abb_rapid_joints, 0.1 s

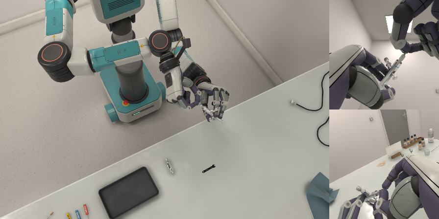R joints 96 25 -84 101 27 -81 144, 673 15 1121, 64 53 -55, 67 -74 7, 0, tips 17 39 104, 20 53 103, 7 32 71, -8 28 65, -17 31 56. L joints 32 -6 -10 93 -41 -9 75, 710 51 1080, 89 -44 -12, -34 -46 -82, 21, tips 15 -29 122, 23 -65 123, 5 -66 123, -8 -29 64, -17 -31 56. Torso joints 368. Camera 1019 -266 1928, -42 20 -89, 45 89 -1
T_ROB_R: MoveAbsJ [95.7,24.8,-84.2,100.6,27.5,-81.1,144.4], vmax, fine, tool0;
T_ROB_R: g_MoveTo 0.0;
T_ROB_R: Set_thumb [17.0,38.6,104.1];
T_ROB_R: Set_index [20.0,52.8,102.6];
T_ROB_R: Set_middle [6.7,31.9,70.6];
T_ROB_R: Set_ring [-7.9,27.8,64.8];
T_ROB_R: Set_little [-16.9,30.7,56.3];
T_ROB_L: MoveAbsJ [31.5,-5.9,-10.0,92.9,-40.9,-9.0,75.0], vmax, fine, tool0;
T_ROB_L: g_MoveTo 21.3;
T_ROB_L: Set_thumb [15.0,-29.2,122.1];
T_ROB_L: Set_index [23.3,-65.2,122.6];
T_ROB_L: Set_middle [5.3,-65.7,123.0];
T_ROB_L: Set_ring [-7.6,-28.7,63.9];
T_ROB_L: Set_little [-16.9,-30.8,56.4];
Set_torso [367.9];

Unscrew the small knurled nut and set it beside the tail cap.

T_ROB_R: MoveAbsJ [96.7,29.3,-90.3,104.2,16.1,-69.9,135.3], vmax, fine, tool0;
T_ROB_R: Set_thumb [19.0,50.5,96.9];
T_ROB_R: Set_index [21.6,44.0,96.0];
T_ROB_R: Set_middle [6.6,31.7,71.2];
T_ROB_R: Set_ring [-8.0,28.1,64.2];
T_ROB_R: Set_little [-16.3,30.8,57.3];
T_ROB_L: MoveAbsJ [31.5,-5.9,-10.0,92.9,-40.9,-9.1,75.0], vmax, fine, tool0;
T_ROB_L: g_MoveTo 6.0;
T_ROB_L: Set_thumb [18.0,-53.0,113.1];
T_ROB_L: Set_index [22.3,-55.2,120.1];
T_ROB_L: Set_middle [5.5,-53.8,118.3];
T_ROB_L: Set_ring [-7.7,-28.6,62.9];
T_ROB_L: Set_little [-16.1,-30.8,57.0];
